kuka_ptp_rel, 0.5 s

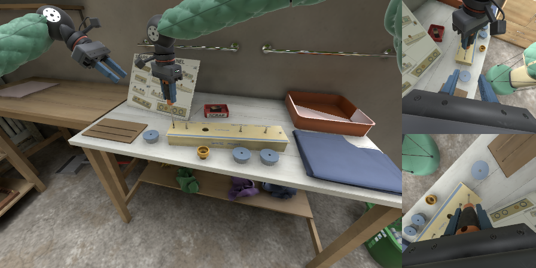R joints 128 7 -115 92 128 -73 108, 712 173 191, 0 0 -100, 61 80 0, 33. L joints 93 69 -69 105 131 -82 -48, 695 337 272, 0 -71 -71, -100 1 0, 44. Torso joints 444. Base. Camera 149 12 439, 81 6 -59, 8 -100 0

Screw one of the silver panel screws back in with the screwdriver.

R: PTP_REL {A1 -7.62, A2 2.98, A3 9.52, A4 0.33, A5 -8.50, A6 -7.32, A7 -56.90}
R: GRIP(0.0)
L: PTP_REL {A1 -0.09, A2 0.11, A3 -0.01, A4 0.10, A5 0.00, A6 0.09, A7 -0.10}
SET_torso({t1 1.3})
